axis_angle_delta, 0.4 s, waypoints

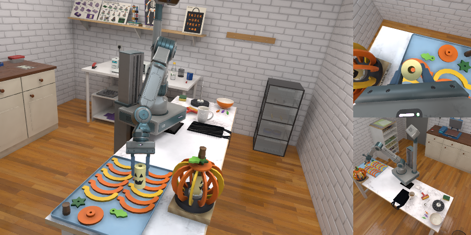R 393 -562 148, 37 -43 -82, -79 -62 -3, 42. Base. Camera 893 -1237 738, -44 81 -38, 85 52 11

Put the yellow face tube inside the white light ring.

position: 1.2 15.3 0.5; rotation: 0.11 0.63 0.77 8.0; gripper: 3.2
base: 0.0 0.0 0.0
